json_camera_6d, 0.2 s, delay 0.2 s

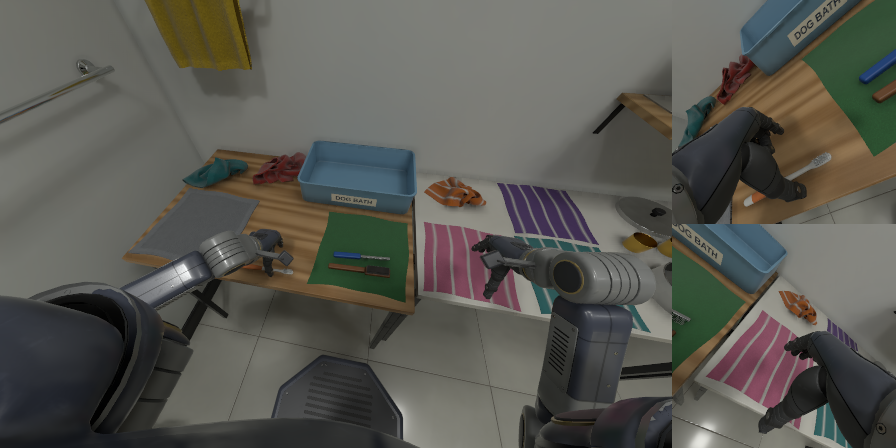R 341 105 521, 0 61 79, 20 -77 60, 96, tips 15 -12 123, 21 106 124, 4 106 125, -13 107 122, -28 104 102. L -174 96 646, 0 62 79, -15 78 -61, 55, tips 15 2 124, 15 -94 127, 6 -44 74, -10 -41 66, -22 -39 60. Base. Head 10 52. Camera 618, 0 -62 -79
{"right": {"position": [0.341, 0.105, 0.521], "rotation": [-0.981, -0.155, 0.120, 0.196, -0.775, 0.601], "gripper": 0.096, "thumb": [0.015, -0.012, 0.123], "index": [0.021, 0.106, 0.124], "middle": [0.004, 0.106, 0.125], "ring": [-0.013, 0.107, 0.122], "little": [-0.028, 0.104, 0.102]}, "left": {"position": [-0.174, 0.096, 0.646], "rotation": [0.989, 0.115, -0.089, -0.146, 0.779, -0.610], "gripper": 0.055, "thumb": [0.015, 0.002, 0.124], "index": [0.015, -0.094, 0.127], "middle": [0.006, -0.044, 0.074], "ring": [-0.010, -0.041, 0.066], "little": [-0.022, -0.039, 0.060]}, "base": [0.000, 0.000, 0.000], "head": [0.176, 0.906]}

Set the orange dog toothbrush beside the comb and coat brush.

{"right": {"position": [0.341, 0.105, 0.521], "rotation": [-0.981, -0.155, 0.120, 0.196, -0.775, 0.601], "gripper": 0.096, "thumb": [0.015, -0.012, 0.123], "index": [0.021, 0.106, 0.124], "middle": [0.004, 0.106, 0.125], "ring": [-0.013, 0.107, 0.122], "little": [-0.028, 0.104, 0.102]}, "left": {"position": [-0.197, 0.103, 0.649], "rotation": [0.989, 0.115, -0.090, -0.146, 0.779, -0.610], "gripper": 0.042, "thumb": [0.015, -0.008, 0.118], "index": [0.015, -0.084, 0.115], "middle": [0.006, -0.044, 0.074], "ring": [-0.010, -0.041, 0.066], "little": [-0.022, -0.039, 0.060]}, "base": [0.000, 0.000, 0.000], "head": [0.178, 0.904]}
